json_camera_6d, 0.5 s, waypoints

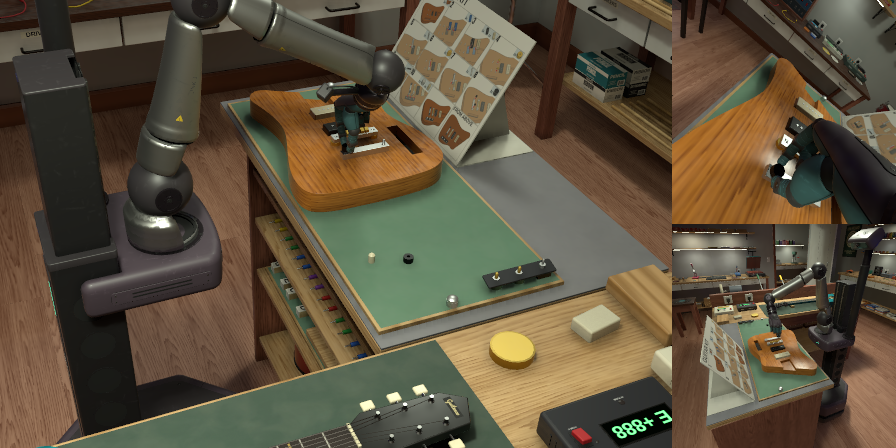R 22 -162 1754, -3 81 58, -37 -55 75, 5, tips 14 32 124, 16 60 125, 7 44 67, -10 41 60, -21 40 54. Base. Camera 1831, 2 -81 -58
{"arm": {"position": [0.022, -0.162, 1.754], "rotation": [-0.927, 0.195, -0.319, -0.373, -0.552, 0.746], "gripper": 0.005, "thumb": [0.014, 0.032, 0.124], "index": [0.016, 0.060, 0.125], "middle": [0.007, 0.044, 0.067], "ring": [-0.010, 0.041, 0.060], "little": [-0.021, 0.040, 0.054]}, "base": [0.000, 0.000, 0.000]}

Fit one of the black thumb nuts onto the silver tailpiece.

{"arm": {"position": [0.021, -0.161, 1.753], "rotation": [-0.792, -0.369, 0.486, 0.610, -0.451, 0.652], "gripper": 0.000, "thumb": [0.017, 0.040, 0.122], "index": [0.017, 0.053, 0.123], "middle": [0.007, 0.045, 0.063], "ring": [-0.011, 0.043, 0.057], "little": [-0.021, 0.041, 0.052]}, "base": [0.000, 0.000, 0.000]}
